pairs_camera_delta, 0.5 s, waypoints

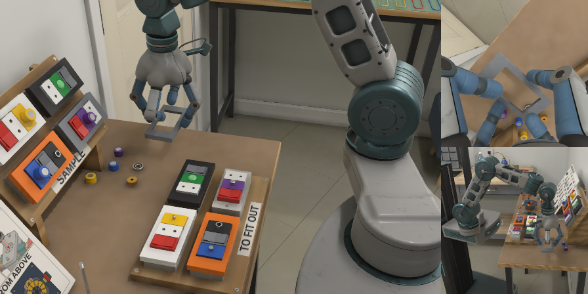R -113 -63 991, -2 81 59, -23 57 -79, 48, tips 0 -33 129, 38 0 159, 0 34 127, -36 0 158. Base. Camera 1453, 0 -81 -58

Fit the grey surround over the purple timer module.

position x=+73 y=+47 z=-86 rotation rx=+1.2 ry=-0.8 rz=+1.2 grip=+1 thumb thumb_x=+0 thumb_y=+0 thumb_z=+0 index index_x=-9 index_y=+0 index_z=-2 middle middle_x=+0 middle_y=-1 middle_z=+0 ring ring_x=+9 ring_y=+0 ring_z=-3 | base forward=+0 left=+0 turn_left=+0.0
